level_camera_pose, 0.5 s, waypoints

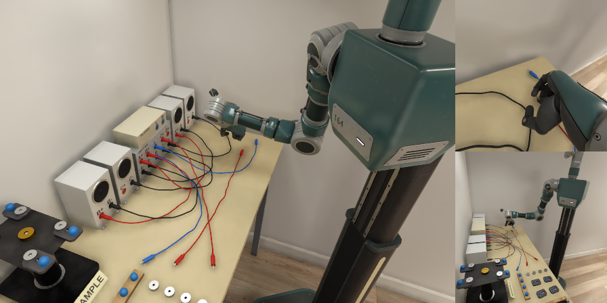R 44 701 1040, -18 92 35, 95 7 31, 10, tips 17 29 106, 18 65 108, 6 43 74, -10 40 66, -21 39 59. Base. Camera 776, 3 60 80, 100 -4 0
R511675510482592535595507531010t500500500i500500500m500500500r500500500l500500500 B500500500

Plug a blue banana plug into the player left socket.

R536687522501592540600500497010i500500501l500500501
